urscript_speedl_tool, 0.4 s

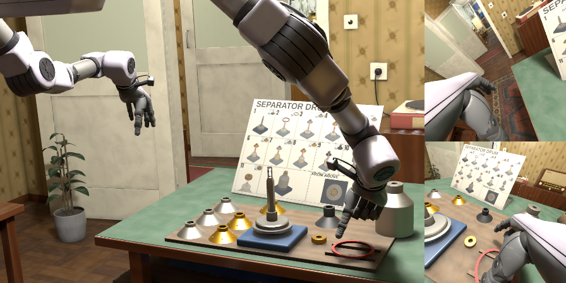R 266 505 1294, -35 93 13, 44 4 90, 71, tips 15 -12 123, 26 104 124, 5 43 75, -11 40 66, -27 38 60. L -223 351 1776, 0 100 0, -21 0 -98, 96, tips 15 12 123, 26 -105 124, 5 -106 125, -16 -106 122, -40 -102 103. Base. Camera 575, -1 22 97, 100 6 0

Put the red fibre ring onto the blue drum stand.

speedl(in_tool([-0.060, -0.025, 0.028, -0.12, 0.08, 0.20]), a=5) # right
rq_move(66) # right
set_thumb([0.000, 0.000, 0.000]) # right
set_index([0.000, 0.000, 0.000]) # right
set_middle([0.000, 0.000, 0.000]) # right
set_ring([0.000, 0.000, 0.000]) # right
set_little([0.000, 0.000, 0.000]) # right
speedl(in_tool([0.000, 0.000, 0.000, 0.00, 0.00, 0.00]), a=5) # left
rq_move(0) # left
set_thumb([0.000, 0.000, 0.000]) # left
set_index([0.000, 0.000, 0.000]) # left
set_middle([0.000, 0.000, 0.000]) # left
set_ring([0.000, 0.000, 0.000]) # left
set_little([0.000, 0.000, 0.000]) # left
set_base([0.000, 0.000, 0.000])
